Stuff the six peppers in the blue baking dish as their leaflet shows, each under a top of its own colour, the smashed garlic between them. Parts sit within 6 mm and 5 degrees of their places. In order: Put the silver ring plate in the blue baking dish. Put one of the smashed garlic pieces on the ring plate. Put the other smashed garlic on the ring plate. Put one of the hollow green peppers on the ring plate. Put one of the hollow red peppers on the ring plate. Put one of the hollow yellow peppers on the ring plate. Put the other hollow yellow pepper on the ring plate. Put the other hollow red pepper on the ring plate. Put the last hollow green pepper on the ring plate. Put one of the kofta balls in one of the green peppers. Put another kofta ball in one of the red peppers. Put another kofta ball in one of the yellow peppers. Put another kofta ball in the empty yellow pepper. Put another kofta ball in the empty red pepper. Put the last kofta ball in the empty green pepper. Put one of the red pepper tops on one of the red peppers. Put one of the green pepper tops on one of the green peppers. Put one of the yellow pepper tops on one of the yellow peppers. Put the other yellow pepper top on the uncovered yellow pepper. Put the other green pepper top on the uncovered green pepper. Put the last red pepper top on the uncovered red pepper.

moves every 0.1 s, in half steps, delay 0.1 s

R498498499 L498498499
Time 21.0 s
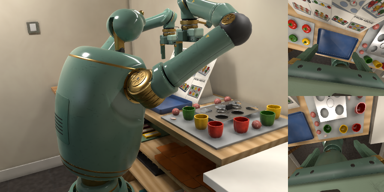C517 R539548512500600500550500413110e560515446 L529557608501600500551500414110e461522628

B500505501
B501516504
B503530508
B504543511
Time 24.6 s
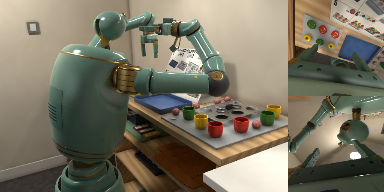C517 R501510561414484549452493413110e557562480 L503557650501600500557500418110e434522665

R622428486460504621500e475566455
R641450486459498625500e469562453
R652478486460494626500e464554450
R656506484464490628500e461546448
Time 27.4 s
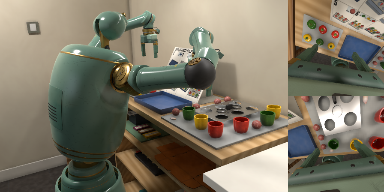C517 R551579522500599516544514412110e535545444 L503557649500600500557500418110e434522665

R508504488480498499500e516486521
R504504493484498500500
R504502495489498501500
hold
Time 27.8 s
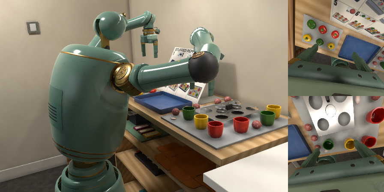C517 R552580520500600503546502411110e539541449 L503557649500600500557500418110e434522665

R498500499498500499500
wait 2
R500498500
hold
L496508505500504500500
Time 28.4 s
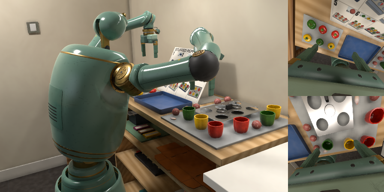C517 R552580520500600500546500411110e539540450 L503557649500600500557500418110e434522665

L491530516500514500500
L487560531500528500460
L479590546500552500500
L473608556500568500460
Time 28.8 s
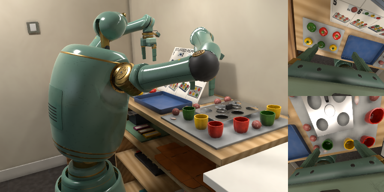C517 R552580520500600500546500411110e539540450 L502562652500600500550500414109e432528668

L472614560500570500461
L474604554500558500500
L479582543500534500500
L487554528502514501500
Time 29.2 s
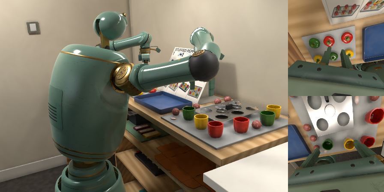C517 R552580520500600500546500411110e539540450 L496589666500600500500500400031e425549675

L494522510
hold
hold
L500498500
